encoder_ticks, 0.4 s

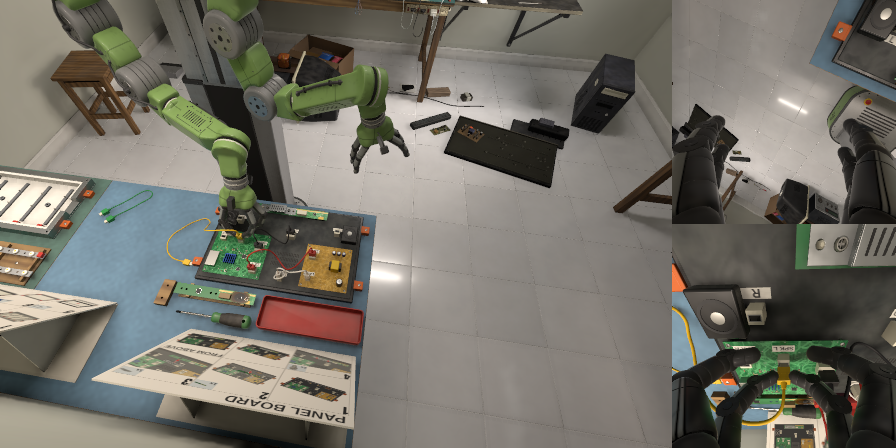R joints -62 -7 45 50 10 -94 2, 360 165 53, 34 -1 -94, 0 100 -2, 44, tips 18 -30 130, 18 30 131, -18 12 144, -18 -14 144. L joints 72 -19 27 111 43 -144 90, 126 525 175, -17 20 -96, 35 -90 -25, 126, tips 18 74 147, 18 -74 147, -18 -74 147, -18 74 147. Torso joints 814. Base. Camera 799 501 825, -55 -8 -83, -16 99 1
1342,1967,2555,2613,2162,977,2073,44,18,-30,130,18,30,131,-18,12,144,-18,-14,144,2868,1836,2352,3315,2534,414,3074,126,18,74,147,18,-74,147,-18,-74,147,-18,74,147,814,0,0,2048

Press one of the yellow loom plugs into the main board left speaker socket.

1344,1971,2546,2608,2159,988,2069,44,18,-30,130,18,30,130,-18,-5,136,-18,4,137,2867,1837,2353,3314,2534,413,3075,126,18,74,147,18,-74,147,-18,-74,147,-18,74,147,814,0,0,2048
